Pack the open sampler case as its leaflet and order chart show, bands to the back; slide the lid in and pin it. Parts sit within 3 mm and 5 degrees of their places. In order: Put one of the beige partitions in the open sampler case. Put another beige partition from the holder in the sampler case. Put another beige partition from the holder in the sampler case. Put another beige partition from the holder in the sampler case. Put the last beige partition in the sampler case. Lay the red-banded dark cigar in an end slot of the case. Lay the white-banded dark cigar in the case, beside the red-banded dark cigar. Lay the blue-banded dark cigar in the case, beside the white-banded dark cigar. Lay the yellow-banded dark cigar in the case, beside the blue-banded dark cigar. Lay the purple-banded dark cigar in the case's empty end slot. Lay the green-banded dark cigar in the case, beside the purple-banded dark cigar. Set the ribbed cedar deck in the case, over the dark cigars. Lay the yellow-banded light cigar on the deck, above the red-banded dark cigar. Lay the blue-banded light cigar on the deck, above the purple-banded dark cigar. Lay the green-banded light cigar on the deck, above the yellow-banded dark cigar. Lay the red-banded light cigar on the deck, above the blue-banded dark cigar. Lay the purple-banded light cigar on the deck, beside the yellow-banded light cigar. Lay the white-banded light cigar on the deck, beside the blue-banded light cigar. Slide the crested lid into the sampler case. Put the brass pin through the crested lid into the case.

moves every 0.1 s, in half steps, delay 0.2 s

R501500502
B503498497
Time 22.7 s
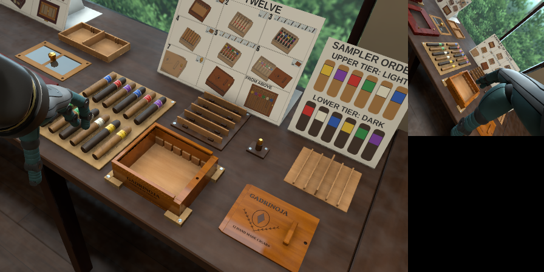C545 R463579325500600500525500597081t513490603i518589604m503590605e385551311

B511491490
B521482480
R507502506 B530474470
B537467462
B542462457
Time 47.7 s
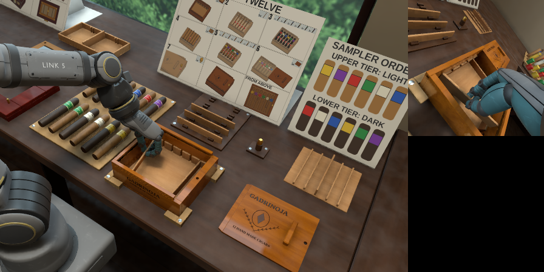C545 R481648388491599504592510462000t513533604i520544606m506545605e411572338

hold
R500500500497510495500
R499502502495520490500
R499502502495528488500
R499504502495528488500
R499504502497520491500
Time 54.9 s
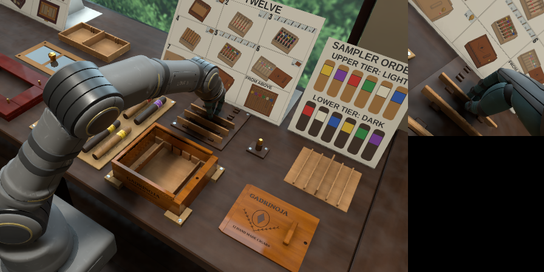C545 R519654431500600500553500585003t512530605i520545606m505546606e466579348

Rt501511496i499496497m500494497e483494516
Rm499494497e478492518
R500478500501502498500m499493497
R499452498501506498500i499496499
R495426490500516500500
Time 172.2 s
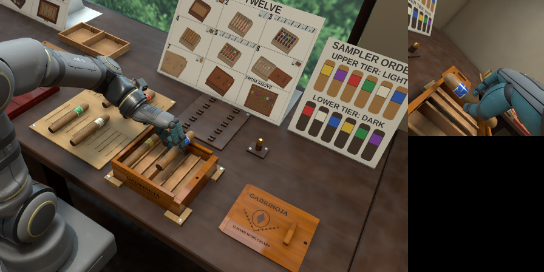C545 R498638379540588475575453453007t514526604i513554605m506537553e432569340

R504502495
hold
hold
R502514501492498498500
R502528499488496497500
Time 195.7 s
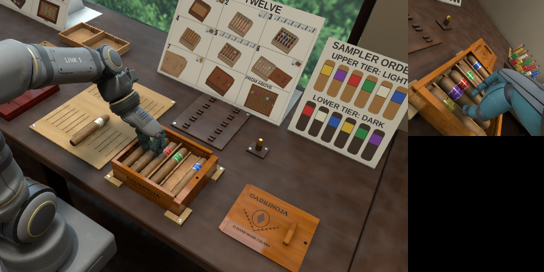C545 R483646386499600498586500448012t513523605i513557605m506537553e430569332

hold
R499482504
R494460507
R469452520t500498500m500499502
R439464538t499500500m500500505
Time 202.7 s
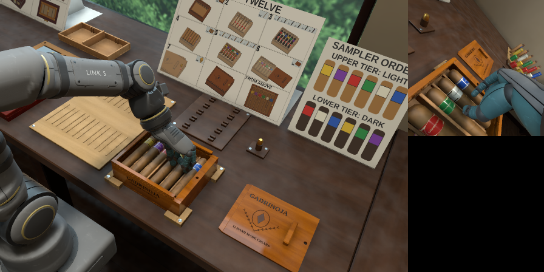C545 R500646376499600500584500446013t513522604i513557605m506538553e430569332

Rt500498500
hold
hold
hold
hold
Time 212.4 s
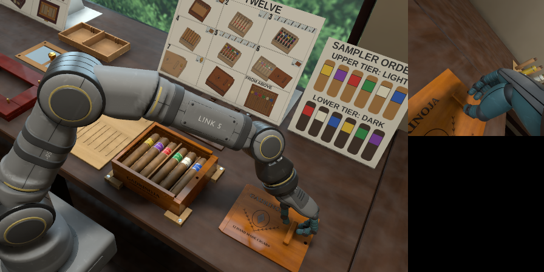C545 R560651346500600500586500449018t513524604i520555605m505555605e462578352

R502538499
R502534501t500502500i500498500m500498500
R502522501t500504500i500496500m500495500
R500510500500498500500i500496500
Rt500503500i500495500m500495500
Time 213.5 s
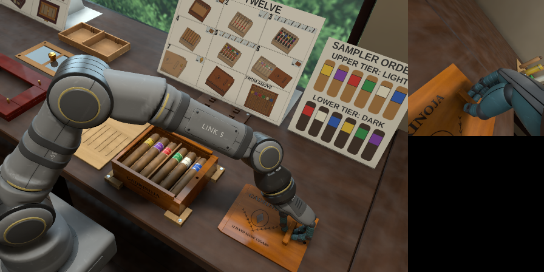C545 R560657346499600500586501449010t513526604i520549605m505549605e464580353

R489456503499500498500
R466430509499502498500
R435416516497504495500
R415418521497504495500
R408430521495504494500
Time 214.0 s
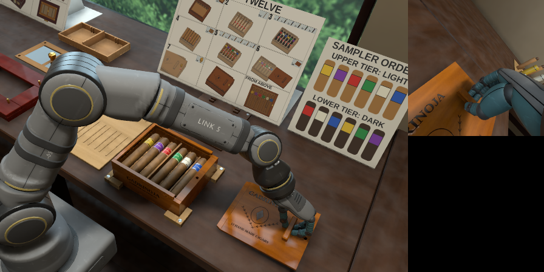C545 R558652346500600500586500449008t513529604i520549605m506549605e461577352

R426452518
R455474510
hold
R495496503
hold
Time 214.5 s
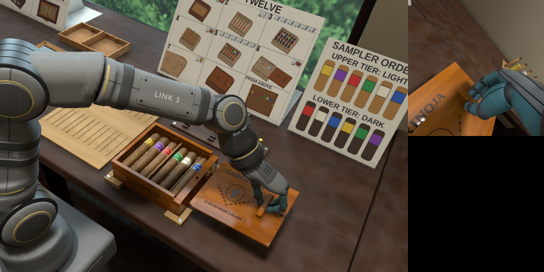C545 R543639350504600497585495447008t513529604i520549605m506549605e444570344

hold
R500502500502498509500
R499506502504496514500
R491506508504496514500
R481506513
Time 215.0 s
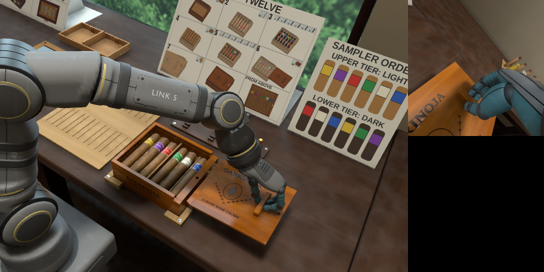C545 R542639350503600497585496447008t513529604i520549605m506549605e444570344

R479512515
R485520510
R494518507
hold
hold
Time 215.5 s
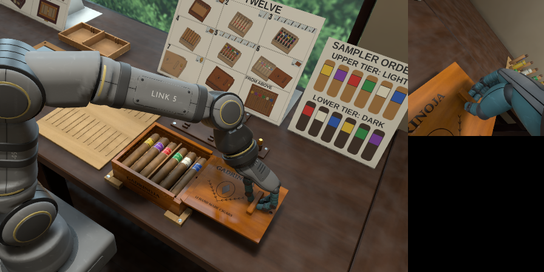C545 R539641352497600499586502449008t513529604i520549605m506549605e444570344

hold
hold
R492500506
R482500511
R474502517
R468502522
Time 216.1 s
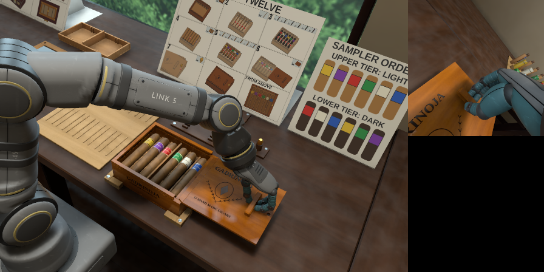C545 R538643352497600499586502449008t513529604i520549605m506549605e444570344

R461504526501500502500
R452504530503500505500
R444504535503500505500
R436504541503500505500
R428502547
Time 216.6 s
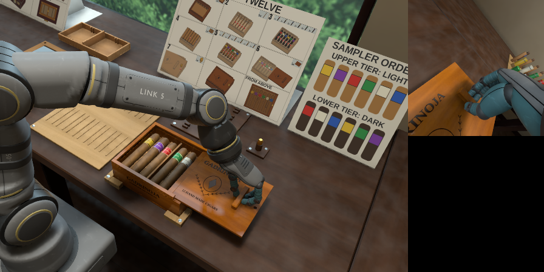C545 R531643357496600500586503449008t513529604i520550605m506549605e440569341

R423502550
R418500553
R418500553
R426502547
R439502538
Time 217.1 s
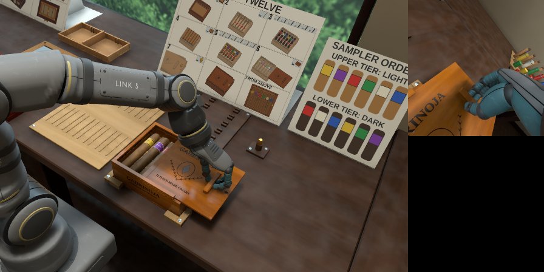C545 R516644366495600501586505449008t513529604i520550605m506549605e434569335

R454500530
R464502525t500506498i500497499m499497498
Rt500502500i500499500m500499500
R489502509501498502500t500499500i500501500m500501500
Rt500499500i500502500m500501500
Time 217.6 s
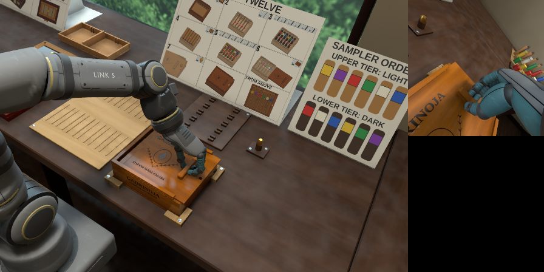C545 R504644374494600501586505449008t513529604i520550605m506549605e431569332

Rt500498500i500502500m500502500
Rt500497500i500502500m500502500
Rt500498500i500502500m500502500
R502502501i500502500
Ri500502500
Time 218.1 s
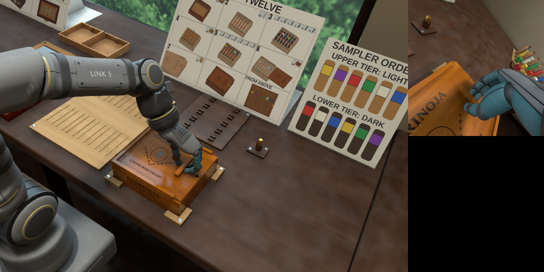C545 R502644375494600501586506450013t513527604i520552605m506553605e430569331

R507486504498500499500
R518460510499502498500
R540446526499502496500t500499500m500502500
R570450546498504493500t500498500
R589466560498504493500
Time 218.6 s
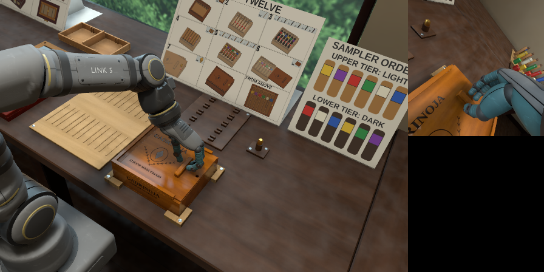C545 R503640376494600501586505449016t513526604i520554605m506554605e430569332

R592482563498504491500t500498501i500501501
R573492549
R545496530
hold
hold
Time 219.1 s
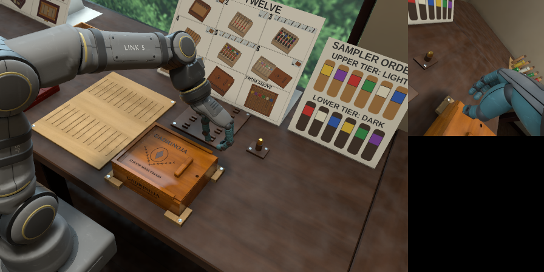C545 R519635386499600500585501447020t513523605i520556605m506555605e439570345

hold
R502500501
hold
hold
hold
R502500499
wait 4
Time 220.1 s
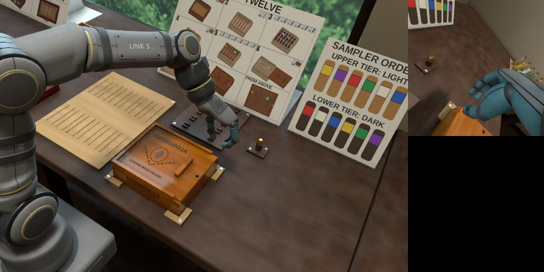C545 R521634387499600500585501447020t513523605i520555606m506555605e441570347

Rt500496501i500505501m499497498
Rt500486502i498516502m499487488
Rt500475500i498526500m499483474
Rt500472498i495526498m500485467
Rt500479497i495518497m501493474
Ri495509497m501500485
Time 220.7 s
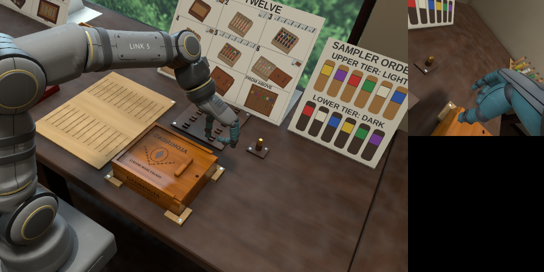C545 R521634387499600500585501447039t513506606i518576607m504540586e441570347

Rm500500492
hold
Ri500503499
Rm500500499
hold
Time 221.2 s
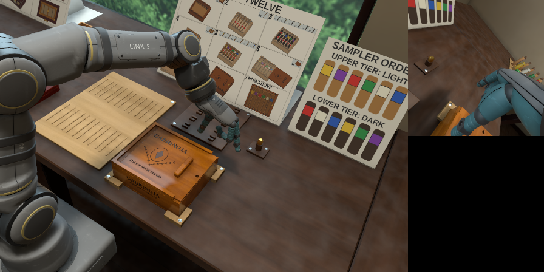C545 R521634387499600500585501447058t512490603i513586605m505536563e441570347

Rt500501500i500498500
R519502512t500506501i500492501
R545508530t500512501i500488501
R571518548t500515501i500491500
R589528558t500512500
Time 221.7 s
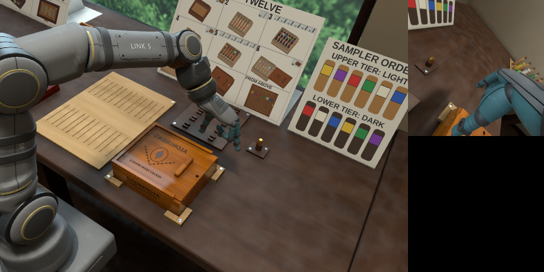C545 R522635388499600500585501447053t513493604i513581606m505536563e441570348

R598534564t500511500i500494499
R602540565t500512500i500491500
R593540561501500498500t500511500i500490500
R577540550t500510500i500489500
R551530534t500505500i500495500
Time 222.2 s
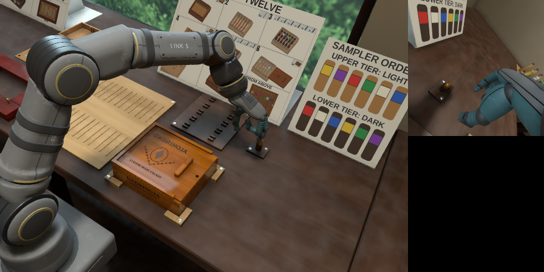C545 R541641400499600500585501447027t513513605i513568606m505536563e454579364

R528518519t500502499i500493499m500500499
Rt500499500i500497500m501500500
Rt500499500
Rt500504499i500496499m500500499
Rt500503500i500498500m499500500
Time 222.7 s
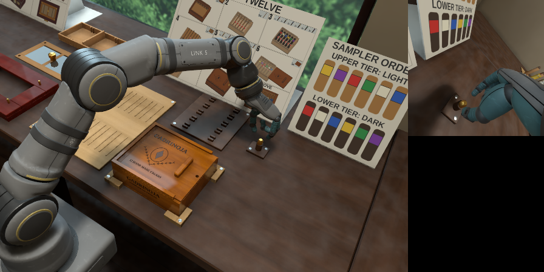C545 R549645406499600500585501447016t513519604i513558606m506536562e463588371

Ri500496499
Rt500499500i499500500m500500501
R500504500t500501500i500498500
R501516498500502500500i500501500
R501528498i500501500
R502534499
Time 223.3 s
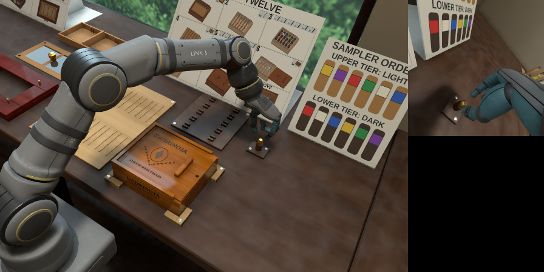C545 R549646406500600500585500447012t513521604i513555605m505536562e463588371

R501530498t500503500i500496500
R500520500t500504500i500496500
R500508500500498500500t500504500i500496500
Rt499504500i500496500
Ri500496500
